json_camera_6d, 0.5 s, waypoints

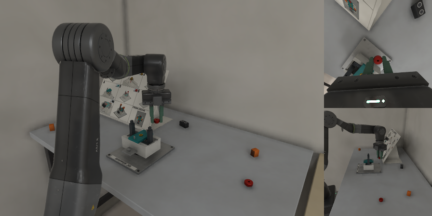R -22 46 903, 0 93 37, 99 -5 13, 25. Base. Camera 1284, 0 -93 -37
{"arm": {"position": [-0.022, 0.046, 0.903], "rotation": [-0.136, -0.367, 0.920, 0.991, -0.052, 0.126], "gripper": 0.025}, "base": [0.000, 0.000, 0.000]}

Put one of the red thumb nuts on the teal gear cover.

{"arm": {"position": [-0.055, 0.051, 0.854], "rotation": [0.172, -0.366, 0.914, 0.985, 0.060, -0.161], "gripper": 0.013}, "base": [0.000, 0.000, 0.000]}
